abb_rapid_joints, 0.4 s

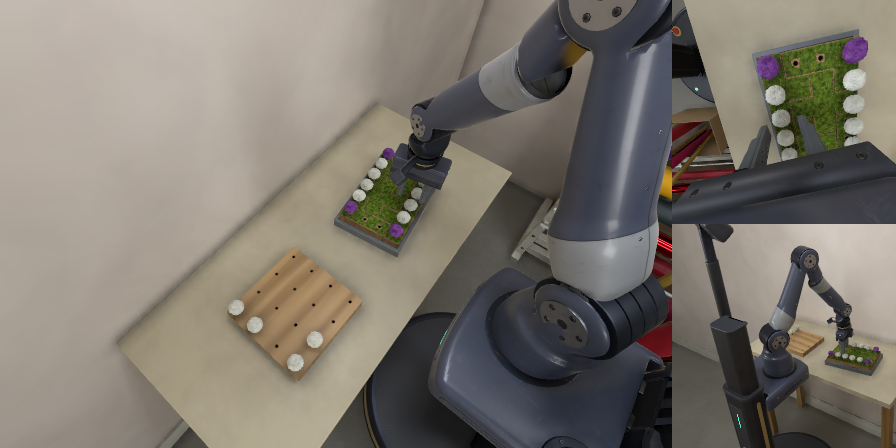R joints 23 36 108 0 36 54, 398 -146 113, 1 -1 -100, 97 23 1, 41. Torso joints 540. Base. Camera 228 332 770, 33 -40 -86, -78 -63 -1
MoveAbsJ [23.3,36.3,107.5,-0.1,35.5,53.6], vmax, fine, tool0;
g_MoveTo 41.1;
Set_torso [539.6];
Set_base [0.0,0.0,0.0];

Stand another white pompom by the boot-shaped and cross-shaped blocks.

MoveAbsJ [4.3,33.0,114.7,0.0,32.1,64.7], vmax, fine, tool0;
Set_base [0.0,-0.1,0.0];
